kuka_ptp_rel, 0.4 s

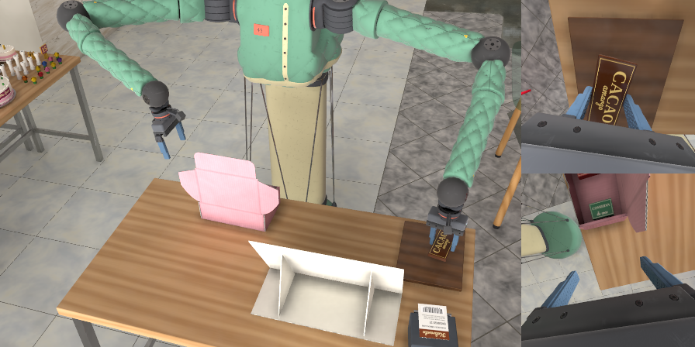R joints 100 60 -116 127 87 -64 -23, 603 -234 247, 1 17 -99, 100 -3 0, 110. L joints 75 76 -102 88 87 -62 1, 674 703 71, 0 0 -100, -21 -98 0, 56. Torso joints 798. Base. Camera 2028 634 1346, -74 -29 -61, -32 95 -6

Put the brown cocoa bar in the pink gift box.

R: PTP_REL {A1 0.13, A2 -0.08, A3 0.10, A4 -0.08, A5 0.26, A6 -0.16, A7 -0.05}
L: PTP_REL {A1 2.74, A2 -0.35, A3 -1.84, A4 11.55, A5 -5.10, A6 -1.80, A7 14.55}
L: GRIP(52.8)
SET_torso({t1 -2.3})
